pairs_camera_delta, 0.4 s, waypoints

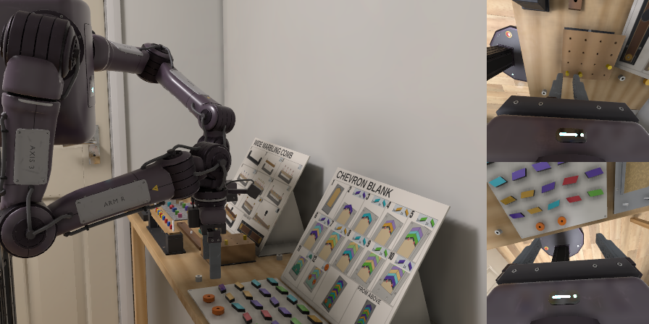R -64 201 1237, 1 99 17, 17 16 -97, 110. L -74 171 1583, 1 99 17, 95 -7 32, 20. Base. Camera 531, -1 -99 -17

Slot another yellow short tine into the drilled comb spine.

R: position x=+0 y=+0 z=+0 rotation rx=-0.1 ry=+0.0 rz=-0.1 | L: position x=+1 y=+29 z=+4 rotation rx=-0.2 ry=+0.0 rz=-0.1 | base forward=+0 left=+0 turn_left=+0.0
